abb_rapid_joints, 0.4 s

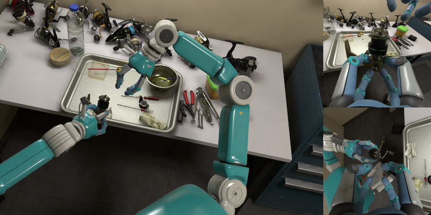R joints 143 66 -88 72 149 -87 145, 511 -143 273, 1 62 -79, -13 -78 -61, 34, tips 0 -24 123, 24 0 123, 0 24 123, -23 0 123. L joints 129 57 -80 109 -88 30 -7, 509 -58 178, 37 -82 -44, -39 -56 73, 28, tips 0 23 123, 25 0 123, 0 -19 122, -17 0 121. Torso joints 125. Camera -105 295 1097, 45 -46 -77, -58 -80 13
T_ROB_R: MoveAbsJ [143.3,66.1,-88.4,72.2,148.6,-87.3,144.7], vmax, fine, tool0;
T_ROB_R: g_MoveTo 34.1;
T_ROB_R: Set_thumb [0.0,-23.8,123.5];
T_ROB_R: Set_index [24.1,0.0,123.3];
T_ROB_R: Set_middle [0.0,23.7,123.1];
T_ROB_R: Set_ring [-23.5,0.0,123.2];
T_ROB_L: MoveAbsJ [128.6,57.4,-79.8,109.3,-87.6,29.8,-6.6], vmax, fine, tool0;
T_ROB_L: g_MoveTo 28.0;
T_ROB_L: Set_thumb [0.0,22.7,122.7];
T_ROB_L: Set_index [25.1,0.0,122.5];
T_ROB_L: Set_middle [0.0,-18.7,121.5];
T_ROB_L: Set_ring [-16.6,0.0,121.1];
Set_torso [124.8];

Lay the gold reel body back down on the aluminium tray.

T_ROB_R: MoveAbsJ [129.6,73.5,-76.3,67.9,150.8,-89.0,131.0], vmax, fine, tool0;
T_ROB_R: g_MoveTo 33.8;
T_ROB_R: Set_index [23.6,0.0,122.7];
T_ROB_R: Set_middle [0.0,23.4,123.1];
T_ROB_R: Set_ring [-23.7,0.0,123.2];
T_ROB_L: MoveAbsJ [118.8,52.5,-73.9,102.0,-76.8,19.9,1.8], vmax, fine, tool0;
T_ROB_L: g_MoveTo 12.8;
T_ROB_L: Set_thumb [1.0,-2.4,108.7];
T_ROB_L: Set_index [-9.0,0.0,101.5];
T_ROB_L: Set_middle [7.0,7.4,105.5];
T_ROB_L: Set_ring [0.6,-1.0,111.9];
Set_torso [123.9];
